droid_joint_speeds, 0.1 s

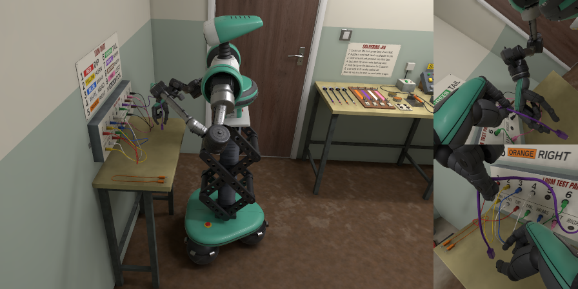R joints 38 22 -60 127 27 -72 71, 339 133 973, -17 55 -82, 95 31 1, 10, tips 15 29 124, 15 65 125, 6 44 74, -10 40 66, -22 39 60. L joints -3 65 20 136 119 -63 -57, 341 157 1103, 31 -40 -86, 4 91 -41, 0, tips 10 -48 122, 20 -46 124, 7 -45 63, -10 -43 56, -22 -42 51. Torso joints 291. Base. Camera 35 1625 1768, 1 -85 -52, -100 -3 4

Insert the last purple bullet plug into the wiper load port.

[0.00, -0.01, -0.01, 0.01, -0.02, -0.01, 0.01, 0.89, 0.000, 0.000, 0.000, 0.000, 0.000, 0.000, 0.000, 0.000, 0.000, 0.000, 0.000, 0.000, 0.000, 0.000, 0.000, 0.01, 0.01, -0.01, 0.00, 0.00, 0.01, 0.00, 1.00, 0.000, 0.000, 0.000, 0.000, 0.000, 0.000, 0.000, 0.000, 0.000, 0.000, 0.000, 0.000, 0.000, 0.000, 0.000, 0.000, 0.000, 0.000, 0.00]
